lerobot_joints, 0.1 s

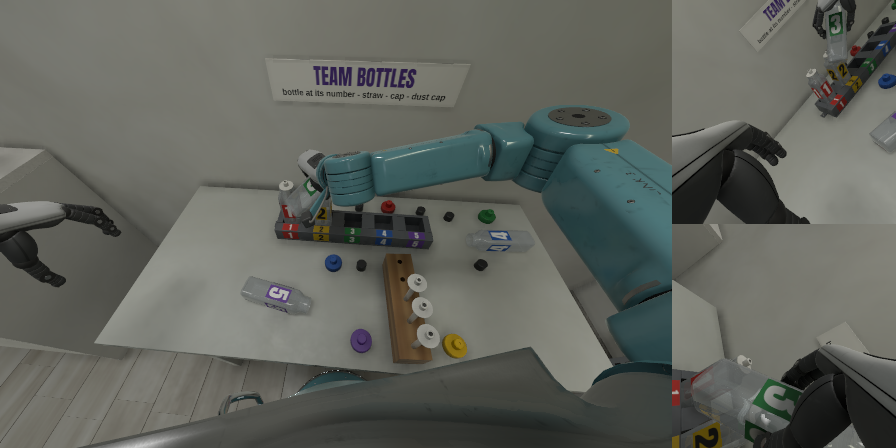R joints 91 27 -98 114 23 -74 71, 537 -42 262, 41 -11 -90, 84 42 33, 50, tips 15 10 124, 21 76 125, 4 76 125. L joints 113 96 -104 125 88 -57 5, 397 373 293, 0 0 -100, -90 43 0, 85, tips 15 3 124, 21 -97 125, 4 -97 125. Torso joints 353. Base. Camera 127 -13 623, 61 -11 -78, -18 -98 0
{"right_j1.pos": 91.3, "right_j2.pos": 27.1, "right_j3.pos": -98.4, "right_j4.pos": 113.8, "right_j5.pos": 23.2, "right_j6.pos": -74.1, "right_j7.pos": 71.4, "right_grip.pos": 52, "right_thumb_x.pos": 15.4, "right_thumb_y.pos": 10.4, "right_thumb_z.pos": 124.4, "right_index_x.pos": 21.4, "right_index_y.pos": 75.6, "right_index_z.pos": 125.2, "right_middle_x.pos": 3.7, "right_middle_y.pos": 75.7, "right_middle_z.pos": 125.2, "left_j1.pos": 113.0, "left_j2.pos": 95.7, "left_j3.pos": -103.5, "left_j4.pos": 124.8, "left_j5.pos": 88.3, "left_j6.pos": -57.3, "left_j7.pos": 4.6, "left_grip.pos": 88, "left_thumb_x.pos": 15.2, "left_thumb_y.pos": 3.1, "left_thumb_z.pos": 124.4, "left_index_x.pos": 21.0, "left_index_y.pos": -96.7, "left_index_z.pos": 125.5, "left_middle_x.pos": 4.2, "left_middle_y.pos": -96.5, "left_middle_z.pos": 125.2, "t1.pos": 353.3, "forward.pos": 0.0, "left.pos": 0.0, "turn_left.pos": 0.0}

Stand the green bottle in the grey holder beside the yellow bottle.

{"right_j1.pos": 96.7, "right_j2.pos": 31.2, "right_j3.pos": -100.9, "right_j4.pos": 116.4, "right_j5.pos": 24.6, "right_j6.pos": -70.3, "right_j7.pos": 63.6, "right_grip.pos": 37, "right_thumb_x.pos": 16.6, "right_thumb_y.pos": 36.3, "right_thumb_z.pos": 120.4, "right_index_x.pos": 21.0, "right_index_y.pos": 60.0, "right_index_z.pos": 122.2, "right_middle_x.pos": 3.9, "right_middle_y.pos": 65.0, "right_middle_z.pos": 122.4, "left_j1.pos": 113.2, "left_j2.pos": 95.6, "left_j3.pos": -103.4, "left_j4.pos": 124.8, "left_j5.pos": 88.4, "left_j6.pos": -57.6, "left_j7.pos": 4.7, "left_grip.pos": 88, "left_thumb_x.pos": 15.5, "left_thumb_y.pos": 2.8, "left_thumb_z.pos": 124.8, "left_index_x.pos": 21.0, "left_index_y.pos": -96.8, "left_index_z.pos": 125.5, "left_middle_x.pos": 4.2, "left_middle_y.pos": -97.1, "left_middle_z.pos": 125.2, "t1.pos": 352.1, "forward.pos": -0.2, "left.pos": -0.1, "turn_left.pos": 0.0}
